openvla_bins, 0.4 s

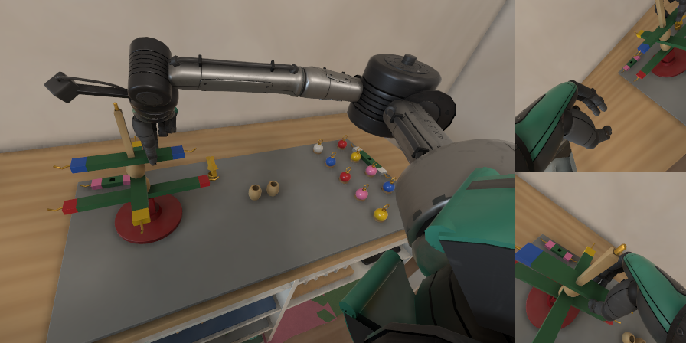R -216 -41 489, -15 76 63, -37 -64 67, 26, tips 15 24 125, 24 64 125, 7 64 126, -10 43 56, -22 42 51. L -465 35 211, -10 74 66, 14 67 -73, 26, tips 15 -27 124, 24 -67 125, 6 -68 125, -10 -40 66, -22 -39 60. Base. Head -40 34. Camera 518, 10 -75 -65

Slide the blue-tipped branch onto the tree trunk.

140 114 121 128 127 127 91 128 124 128 128 134 128 128 134 128 128 128 128 127 129 129 128 128 128 128 128 128 68 128 128 128 128 128 128 128 128 128 128 128 128 128 128 128 128 128 128 128 128
